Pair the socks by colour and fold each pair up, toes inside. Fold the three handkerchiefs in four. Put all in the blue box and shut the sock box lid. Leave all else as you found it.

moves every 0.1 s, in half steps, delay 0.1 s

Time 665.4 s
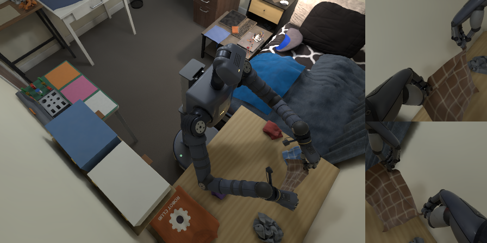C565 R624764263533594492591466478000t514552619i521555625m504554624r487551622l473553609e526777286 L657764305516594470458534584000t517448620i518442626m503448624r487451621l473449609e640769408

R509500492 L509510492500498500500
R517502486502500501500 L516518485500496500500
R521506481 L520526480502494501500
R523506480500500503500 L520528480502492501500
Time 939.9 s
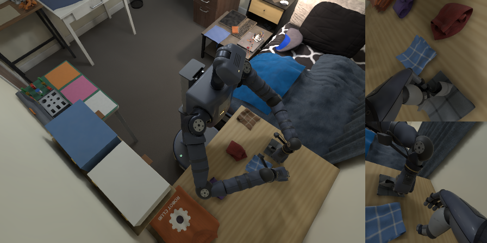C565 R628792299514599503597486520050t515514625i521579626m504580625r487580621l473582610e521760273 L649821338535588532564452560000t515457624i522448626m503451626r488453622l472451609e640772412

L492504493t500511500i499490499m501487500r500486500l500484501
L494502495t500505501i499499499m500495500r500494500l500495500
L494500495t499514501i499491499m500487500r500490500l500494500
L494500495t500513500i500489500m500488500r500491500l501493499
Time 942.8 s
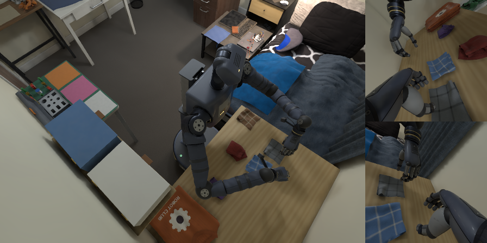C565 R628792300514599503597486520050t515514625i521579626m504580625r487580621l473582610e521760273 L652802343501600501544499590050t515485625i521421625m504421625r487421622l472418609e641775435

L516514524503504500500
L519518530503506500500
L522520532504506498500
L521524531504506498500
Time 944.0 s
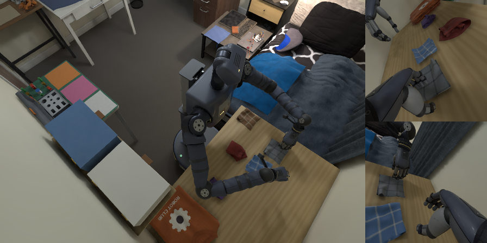C565 R628792300514599503597486520050t515514625i521579626m504580625r487580621l473582610e521760273 L662821359506599509555490583050t515485625i521421625m504421625r487421622l472418609e641776442

L500534500
L498530499
L498528499
L500522500
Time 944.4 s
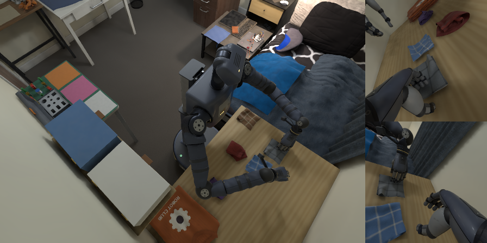C565 R628792299514599503597486520050t515514625i521579626m504580625r487580621l473582610e521760273 L662827359506599510556489582050t515485625i521421625m504421625r487421622l472418609e639777441

L499512502
L500506506
L504506514i500499500
L506506524
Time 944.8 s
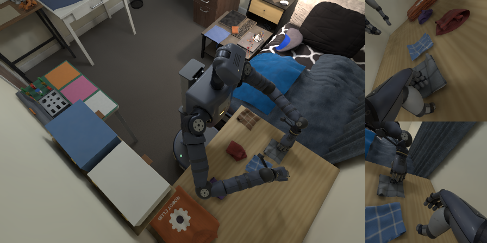C565 R627792299514599503597486520050t515514625i521579626m504580625r487580621l473582610e521760273 L662829359506599509556490582050t515485625i521420625m504421625r487421622l472418609e639778442

L508506531
L508506536
L510506540
L510504540
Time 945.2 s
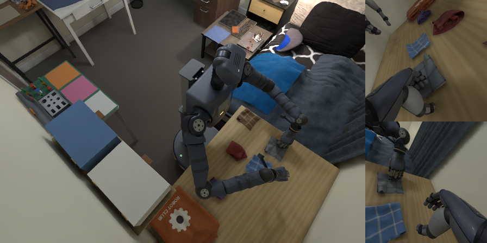C565 R627792300514599503597486520050t515514625i521579626m504580625r487580621l473582610e521760273 L664829365506599508556490583051t515486625i521419625m504420625r487421622l472418609e639778446

L510504540i500502501
L512504542
L512504544
L510506543i501503500
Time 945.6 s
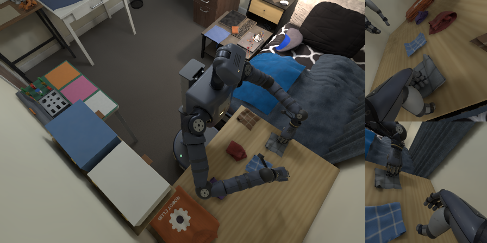C565 R627792299514599503597486520050t515514625i521579626m504580625r487580621l473582610e521760273 L666828374506599509556490583051t515486625i521419626m504421625r487421622l472418609e638776454

L512506544
L513506543499500502500i501503499
L513510535489500506500
L513512527480500514500i500502500
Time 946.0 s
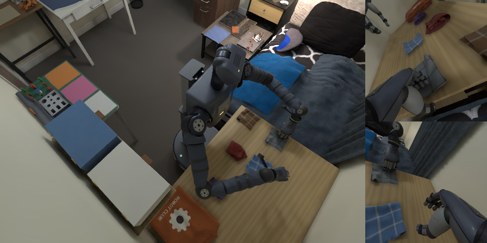C565 R627792299514599503597486520050t515514625i521579626m504580625r487580621l473582610e521760273 L669829382503600504556495583050t515486625i522421625m504421625r487421622l472418609e637775460

L513512522476500516500
L514512517474500518500
L513514516474500518500
L510514513474500518500i499501500
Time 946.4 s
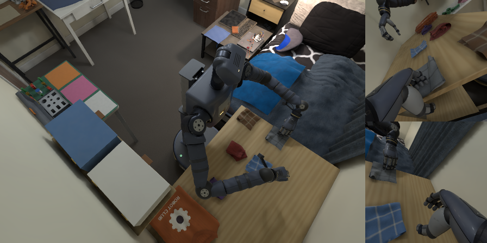C565 R627791300514599503597486520050t515514625i521579626m504580625r487580621l473582610e521760273 L671831385492599487555516582050t515486625i522421626m504420625r487421622l472418609e635776462

L510514513474500518500
L508514512474500518500
L508514509474500518500
L506514508476500519500m500503500
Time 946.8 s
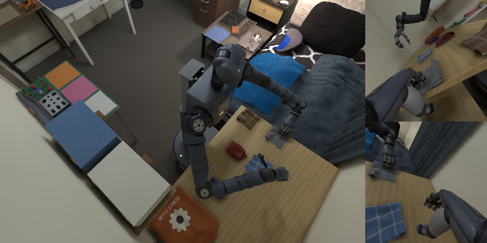C565 R627791300514599503597486520050t515514625i521579626m504580625r487580621l473582610e521760273 L672833387479592467551539576051t515486625i521421626m504419625r487421622l472418609e634779459

L505512507477500517500
L502512504481500513500i500502499
L502508501489500506500m500503500
hold
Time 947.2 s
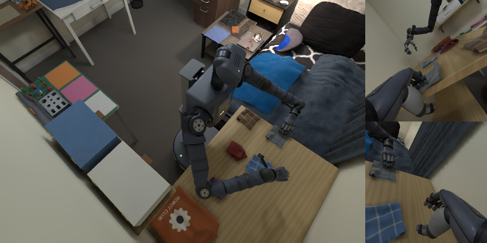C565 R628792299514599503597486520050t515514625i521579626m504580625r487580621l473582610e521760273 L672835387469583453546556569051t515486625i521421625m504419626r487421622l472418609e635781451

Lm500504500
hold
Lt500497500i500504501m500505500r500503500l500503500
L500500500t501491499i500504500m500503499r500505500l500505500
Lt500496499m500501499r500504500l500503500
L500498500t500496499m500503499r500505500l500504500
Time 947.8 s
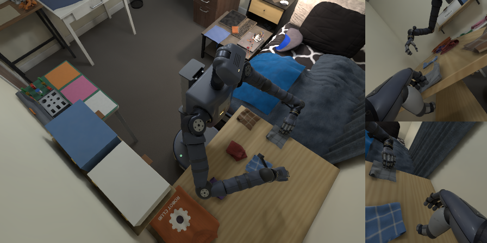C565 R627792300514599503597486520050t515514625i521579626m504580625r487580621l473582610e521760273 L672834387468582453546557568044t515480624i521423625m504421625r487424622l472422609e635781450

L498498499t501489498i500508499m500505499l500504500
L500496497t500498500i500504500m500504500r500504500l500504500
L500496497t500499501i500504500m500508500r500505500l500505500
L500496500t499501502i500503501m500504501
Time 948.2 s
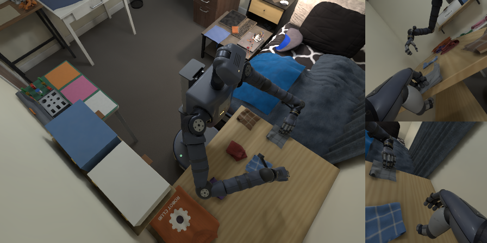C565 R628792300514599503597486520050t515514625i521579626m504580625r487580621l473582610e521760273 L672834387468582453546557568034t516475623i521426625m504425625r487429622l472427609e635781451

L502496501t499498501i500508501m500508501r500505500l500505500
L503496503t500496500i500504500m500505500r500504500l500504500
L503494503t500495500i500507500m500507500r500506500l500505500
L503494503t500495500i500507500m500507499r500504500l500504500
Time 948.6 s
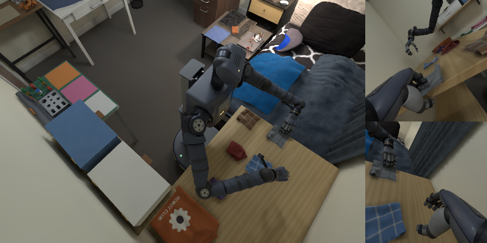C565 R628791300514599503597486520050t515514625i521579626m504580625r487580621l473582610e521760273 L672833387469582453546557568028t515474625i521432626m504431626r487434622l472432609e635780451

L503492503t500496500i500506500m500506499r500506500l500505500
L503486503t500495500i500507500m500506500r500506500l500506500
L500482503t500495500i500507500m500505500r500506500l500506500
L499488502t500495500i500507500m500505500r500506500l500506500
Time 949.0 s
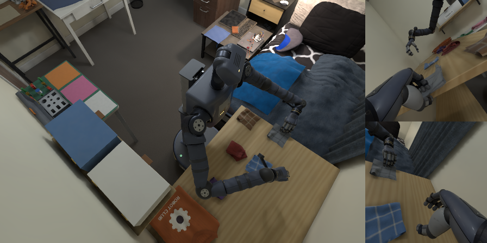C565 R628792300514599503597486520050t515514625i521579626m504580625r487580621l473582610e521760273 L673830387469582453546557569012t515467625i521441626m504439626r487442622l472439609e635780453

Lt500495500i500508500m500506500r500506500l500506500
Lt500495500i500507499m500506500r500506500l501506500
Lt500494499i500507498m500506499r500506499l501506500
Lt500492499i500507498m500506499l500505500
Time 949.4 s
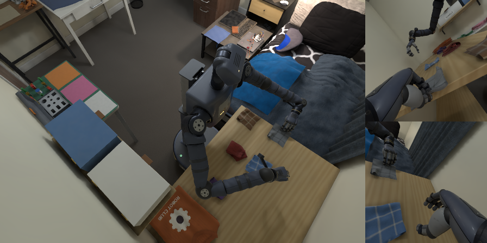C565 R628792300514599503597486520050t515514625i521579626m504580625r487580621l473582610e521760273 L673829387469582453546557569003t515464625i521447626m504446626r487449622l472447610e635780453

Lt500496499m500506499
Li499503499m500507499
Lt501483495i499509497m501505498
Lt503469488i498514494m501507495
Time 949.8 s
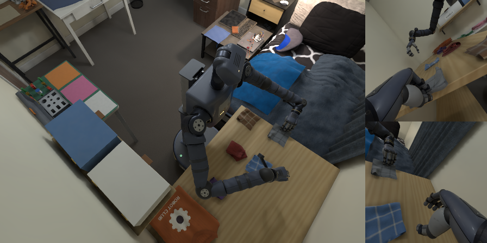C565 R628792300514599503597486520050t515514625i521579626m504580625r487580621l473582610e521760273 L673829387469582453546557568001t515466626i521449626m503449627r487452621l472451610e635780453

Lt505459480i497520490m501510493
hold
hold
hold
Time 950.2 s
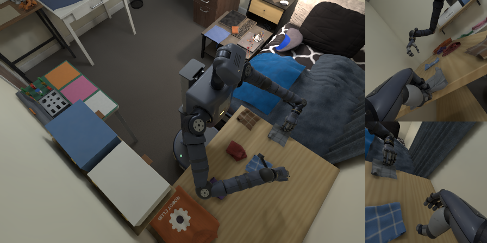C565 R628792300514599503597486520050t515514625i521579626m504580625r487580621l473582610e521760273 L673829387469582453546557568000t516462625i522448626m502448626r487452621l472451609e635780453

L500492497501500498500
L498482496504500498500
L495472496507498495500
L492468493508498494500
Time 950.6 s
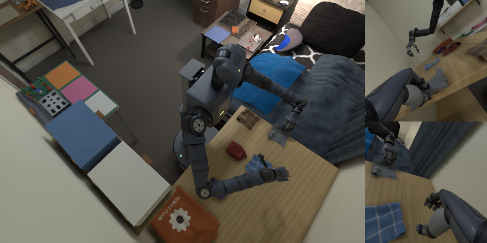C565 R628792299514599503597486520050t515514625i521579626m504580625r487580621l473582610e521760273 L673827387470584455546555570000t516462625i523448626m502448626r487452621l472451609e634780456

L492466491510498495500e498488530
L490464487510496495500
L487464484510496495500
L486466483510496495500
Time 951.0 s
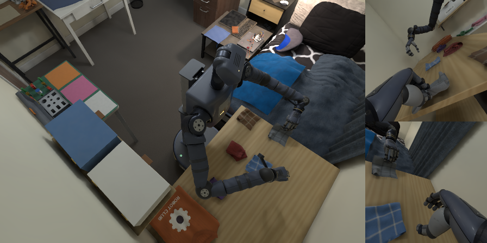C565 R628792300514599503597486520050t515514625i521579626m504580625r487580621l473582610e521760273 L671820385474588460547548574000t516462625i523448626m502448626r487452621l472451609e634778461

L486468483508496494500
L485472484508496494500
L486478485507496495500
L490484487505496497500
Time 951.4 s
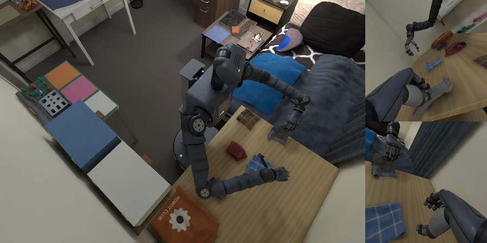C565 R628792300514599503597486520050t515514625i521579626m504580625r487580621l473582610e521760273 L668813381480592466547539579000t516462625i523448626m502448626r487452621l472451609e633776466

L495490493
hold
L500498500500500500500
hold
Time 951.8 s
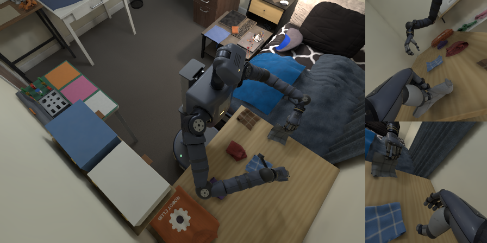C565 R628792300514599503597486520050t515514625i521579626m504580625r487580621l473582610e521760273 L667811380481593468546537581000t516462625i523448626m502448626r487452621l472451609e633775466

hold
Re504520511
Re506546526
Re510562540
R500500500e513562546 L500500500
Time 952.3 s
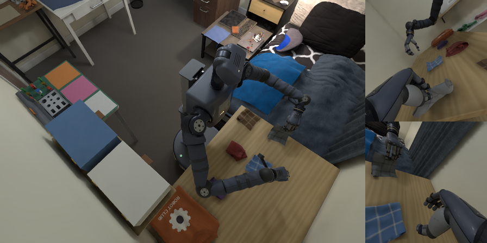C565 R628791300514599503597486520050t515514625i521579626m504580625r487580621l473582610e522768279 L667811380481593468546537580000t516462625i523448626m502448626r487452621l472451609e633775466

Re516560548
Re521558552
Re524554558
Re527550563
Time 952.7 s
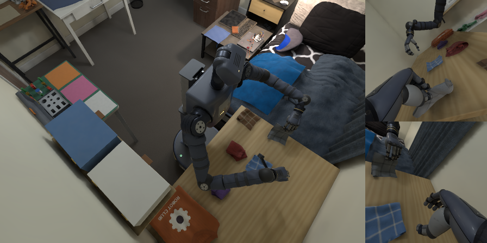C565 R628792299514599504597486520050t515514625i521579626m504580625r487580621l473582610e525778287 L667811380481593468546537580000t516462625i523448626m502448626r487452621l472451609e633775466

Re530546566
Re536540568
Re534530561
R500500500
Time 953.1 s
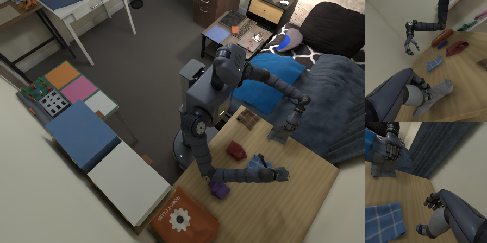C565 R628792300514599504597486520050t515514625i521579626m504580625r487580621l473582610e532788301 L667811380481593468546537580000t516462625i523448626m502448626r487452621l472451609e633775466

hold
hold
hold
hold
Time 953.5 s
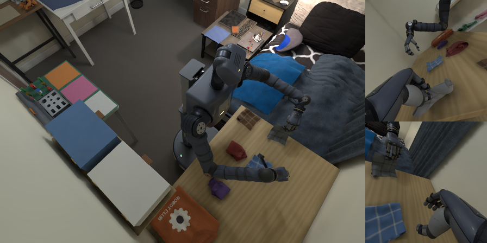C565 R628792299514599503597486520050t515514625i521579626m504580625r487580621l473582610e534790305 L667811380481593468546537580000t516462625i523448626m502448626r487452621l472451609e633775466

R500496500498502499500t500507500i500495500m500492500r500492500l500495500 L495492496501498498500
R498492499500504497500m500490500r500490500l500490500 L491484489504494498500
R496488499501506496500t500506500i500494500m500495500r500495500 L488480487504492498500
R496486499502508494500t500505500i500494500m500496500r500496500l500497499 L487476484504492498500
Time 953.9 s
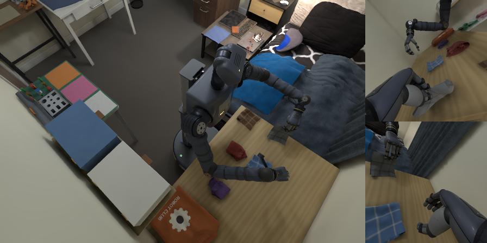C565 R628791299515599503597485519040t515519625i521576626m504573626r487574622l472576610e534790305 L666810379483593469545536582000t516462625i523448626m502448626r487452621l472451609e633775467

R497486497501508493500t500503499i500497499m500498499l500499499e498508511 L487472484505490497500
R498484499501508493500t501514497i500493498m500495499 L486470483505488497500
R498482499501510493500t500504499i500497500m500499500 L486468483507488498500
R496480499501510493500t500510498i500494499m500498499r500495500l500495500 L486462485507486498500
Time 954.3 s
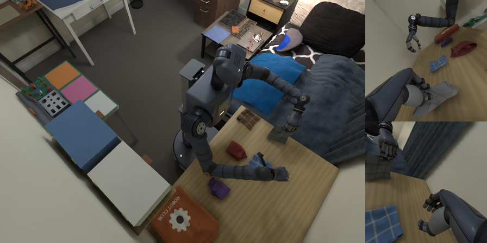C565 R627788299520598503597480513028t516526624i521569625m504569625r487570622l472572609e533792307 L664804375487595471539532586000t516462625i523448626m502448626r487452621l472451609e634773469

R494480498501512493500t499499502i500497501m500496501 L489458488505484497500
R494478498499512492500i500497501r500495500l500495500e487500494 L491456489503480497500
R494476498499512492500t500500502i500498501m500496501r500495500l500496500e482498487 L494454489500476500500
R493476499499512489500t500502499m500499499l500496500e484500491 L495452490500474500500
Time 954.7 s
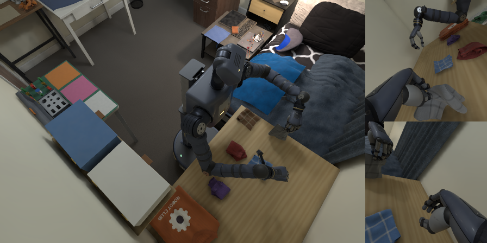C565 R626783298526597501597474504020t515530624i521564625m504565626r487565622l472567609e531793308 L662795372492596474529527592000t516462625i523448626m502448626r487452621l472451609e635770472

R492476501499512489500t501515495i500492497m501495498e486506501 L497450492500472500500e506474521
R490476502501514490500t500502500i500497500m500497500 L497448492500472500500
R490474502501514490500t501507499i500496499m500498500 L498446493500472500500
R490474502498514490500t501513495i499493498m500497499 L498446493497472500500
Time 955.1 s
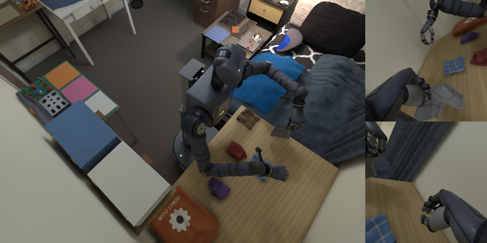C565 R625777298533594498594467495006t516539622i521558624m504560624r487561622l472563609e528793307 L661784370498596473509527596000t516462625i523448626m502448626r487452621l472451609e636765476

R492474501498512490500t500496501i500502500m500500501 L498446493497470500500
R493474499499512489500t499495503i500501502m500497501r500496500l500497500 L498448493500470500500
R494474498499514489500t499495503i500500502m500497501r500495500l500496500e496504505 L500448494500472500500
R494476498498514490500t500502501i500497501m500495500r500495500l500496500e494500498 L500450494497474500500
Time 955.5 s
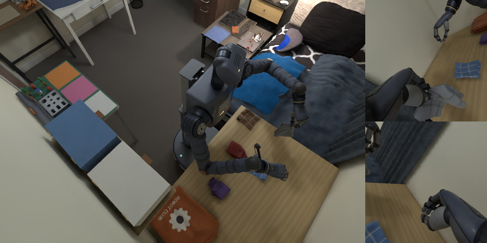C565 R623771298541591493589458485006t515537624i521558625m504558626r487559622l472561609e527795310 L661771369505596473485528595000t516462625i523448626m502448626r487452621l472451609e639761476

R494476498497512492500t500504500i500494500m500494500r500495500l500496500e495498493 L498450496496476499500
R496476499498512490500t500504500i500494500m500494500r500495500l500496500e495498493 L497452495497476497500
R497476497498512490500t500504499i500496499m500498499l500495500 L498456496497478497500
R495478496498512490500t501515495i499490496m500496498 L498458496497478500500
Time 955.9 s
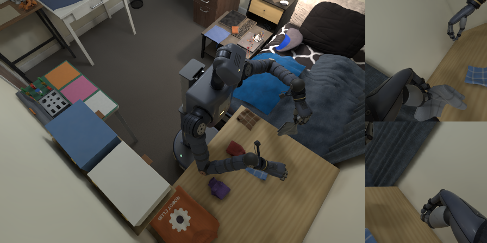C565 R622765298547587487584451477000t515541625i521553626m504551626r487553622l472556609e527795309 L661760368511595472468530590000t516462625i523448626m502448626r487452621l472451609e641759473

R496480499497512492500t502523491i499486494m500494497 L498460496497480500500
R497482500498510493500t502519493i499490496m500495498 L500464497498482499500
R498482499498508493500t502507498i500497499m500499500e503498500 L498468499498482499500
R497484497498508493500t501501500i501500500m501500501e498496490 L498470499498484499500
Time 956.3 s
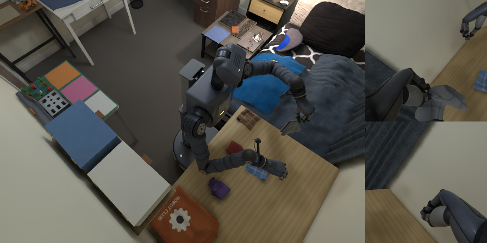C565 R622761297550584482580446472000t513544624i521550625m503550625r487552622l472553609e528795311 L661753367515595472456532584000t516462625i523448626m502448626r487452621l472451609e644758469

R497486497498508496500t501500499e496494486 L498474499498488499500
R498490499498506496500e498494487 L500478497498490499500
R498494499t500502499m500499499e497496492 L500488500498494499500
R500498500t500505499i499497499m500499499 L500496500
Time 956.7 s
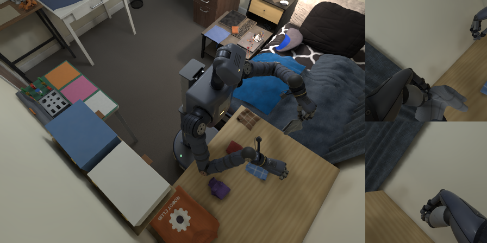C565 R622758296553582478576443468000t514542624i522552626m504550626r487552622l472553609e527794309 L661747367519594472448534579000t516462625i523448626m502448626r487452621l472451609e647757464

hold
hold
Rt501503499
Ri500497499
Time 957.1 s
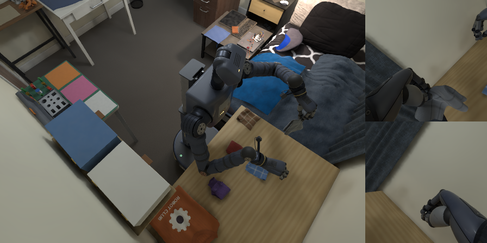C565 R622758296553582478575443468000t514543624i521552626m504550625r487552622l472553609e527794308 L661746367520594472448534578000t516462625i523448626m502448626r487452621l472451609e647757464

hold
hold
hold
hold
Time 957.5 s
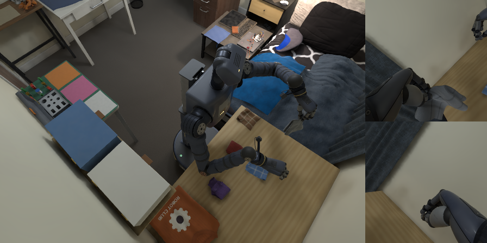C565 R622758296553582478575443468000t514542624i522552626m504550625r487552622l472553609e527794308 L661746367520594472448534578000t516462625i523448626m502448626r487452621l472451609e647757464

hold
hold
hold
hold
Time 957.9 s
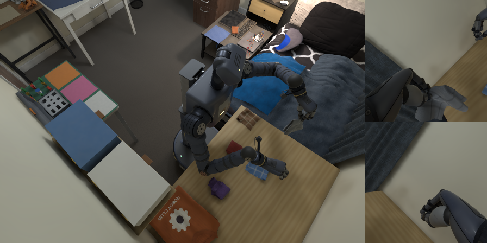C565 R622758296553582478575443468000t514542624i522552626m504550625r487552622l472553609e527794308 L661746367520594472448534578000t516462625i523448626m502448626r487452621l472451609e647757464

hold
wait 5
R500498500 L500498500
R500490500t500504499e500490500 L500490500e498492499
R500480500e499478502 L498480499e498480499
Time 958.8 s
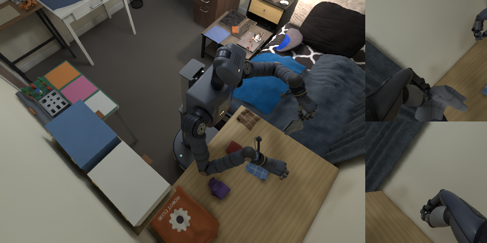C565 R622758296553582478575443468000t514542624i522552626m504550625r487552622l472553609e527794308 L661746367520594472448534578000t516462625i523448626m502448626r487452621l472451609e647757464

R497470500e499470502 L497470500e500470500
R497462500e501464498 L499462502e501464498
R500452500t501503499e507458495 L500452500e504458495
R500450500e508456497 L500450500e504456495
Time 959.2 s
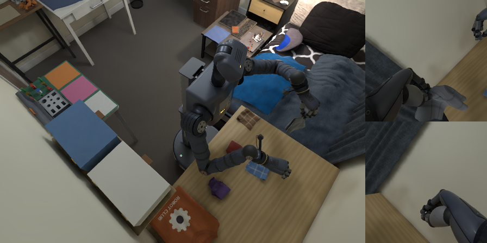C565 R621750296553582478575442468000t514543624i522552626m504550625r487551622l472553609e527788308 L661738367520594472448534578000t516462625i523448626m502448626r487452621l472451609e647751464

R500458500e503458500 L500458500e501458498
R500462500e500460500 L500460500e500460500
R500460500e500460500 L500460500e500460500
R499458502e500458500 L500458500e500460500
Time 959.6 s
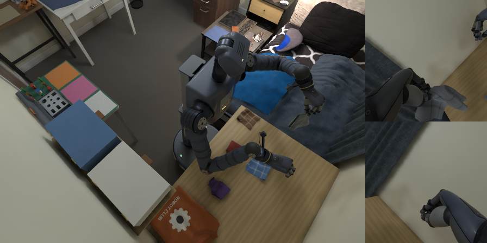C565 R622739296553582478575443468000t515542624i522552626m504550625r487551622l472553609e528776308 L661727367520594472448534578000t516462625i523448626m502448626r487452621l472451609e648739463

R500458500e500458500 L500458500e500458500
R500462500e499460502 L500462500e499460502
R500460500e500460500 L500460500e500460500
R500460500e500460500 L499460502e500460500
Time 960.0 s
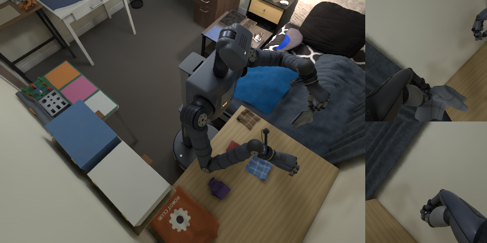C565 R622731296553582478575443468000t515542624i522552626m504550625r487551622l472553609e528770308 L661720367520594472448534578000t516462625i523448626m502448626r487452621l472451609e648732463

R498458499e500460500 L499458502e500460500
R498462499e497460500 L500462500e499460502
R499462502e499460502 L500460500e500460500
R499460502e500460500 L500460500e500460500
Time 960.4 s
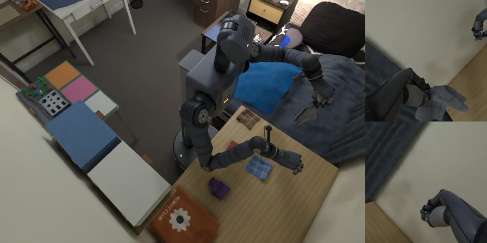C565 R621721296553582478575443468000t515542624i522552626m504550625r487551622l472553609e528759308 L661710367520594472448534578000t516462625i523448626m502448626r487452621l472451609e648721463

R500460500e500460500 L500460500e500460500
R500460500e501460498 L500460500e500460500
R500462500e500462500 L500462500e500462500
R500460500e500460500 L498462499e500462500
